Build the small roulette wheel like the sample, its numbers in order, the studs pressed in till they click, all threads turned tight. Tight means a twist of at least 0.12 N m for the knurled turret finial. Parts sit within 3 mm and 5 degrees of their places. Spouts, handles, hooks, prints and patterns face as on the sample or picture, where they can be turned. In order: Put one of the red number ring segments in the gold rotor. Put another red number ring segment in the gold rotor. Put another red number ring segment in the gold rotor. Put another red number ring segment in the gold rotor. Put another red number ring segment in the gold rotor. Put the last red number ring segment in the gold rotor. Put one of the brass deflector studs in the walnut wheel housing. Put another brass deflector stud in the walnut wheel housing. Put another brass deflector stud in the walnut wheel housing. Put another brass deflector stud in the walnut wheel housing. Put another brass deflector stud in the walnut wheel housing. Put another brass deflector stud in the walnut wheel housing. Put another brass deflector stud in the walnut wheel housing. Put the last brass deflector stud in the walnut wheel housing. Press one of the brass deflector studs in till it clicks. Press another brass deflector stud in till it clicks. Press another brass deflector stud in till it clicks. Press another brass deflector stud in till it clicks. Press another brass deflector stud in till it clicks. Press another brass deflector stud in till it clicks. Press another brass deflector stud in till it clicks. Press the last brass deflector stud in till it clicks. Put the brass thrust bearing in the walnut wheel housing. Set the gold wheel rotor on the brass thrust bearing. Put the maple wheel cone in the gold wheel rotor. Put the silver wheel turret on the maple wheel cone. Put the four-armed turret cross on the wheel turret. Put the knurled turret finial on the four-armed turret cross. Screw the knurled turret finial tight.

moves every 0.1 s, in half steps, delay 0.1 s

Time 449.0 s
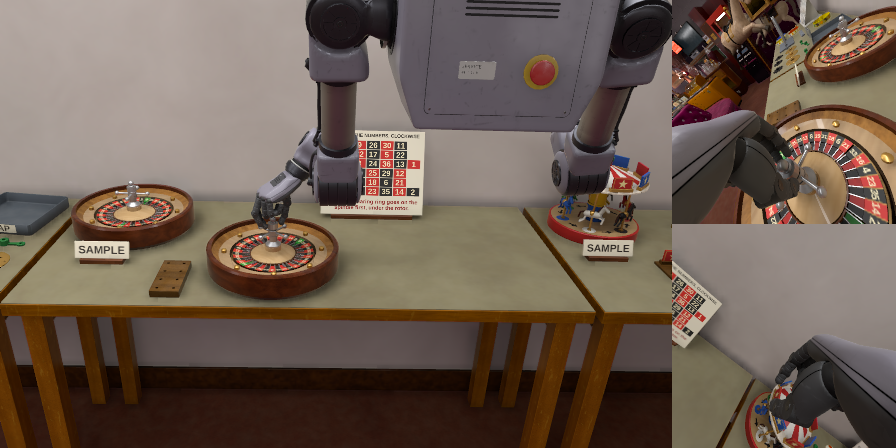C525 R635580610513598516501484599010t515529624i522564626m505544574r489540566l473538559e622595525 L462656585500600501594500535029t515475624i522431625m505431625r489460566l473462559e501600514

Li500501500m500501500
Lt500496500i500505500m500505500
hold
Li500505500m500505500
Lt500497500i500505500m500505500
Lt500501500i500501500m500501500
Lt501491498i500504499m500504498r500500499l500500499
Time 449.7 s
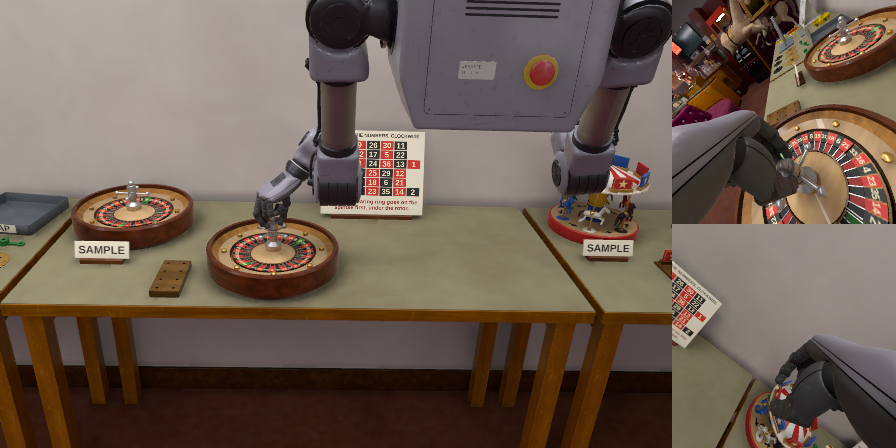C525 R635580610513598516501484599010t515529624i522564626m505544574r489540566l473538559e622595525 L462656585500600500594500535021t515473624i522437626m505437626r489460566l473462559e501600514

Lt502480494i499509497m500508496r500500497l500500497
L502502499499504498500t503473490i499513495m500512494
L500500500500522500500i499513495r500500497
L500500500500544500500t502474490i499515495m500514494r500500497l500500498
L502500499500572500500i499514495l500500498
L502502499500594500500r500500497l500500498
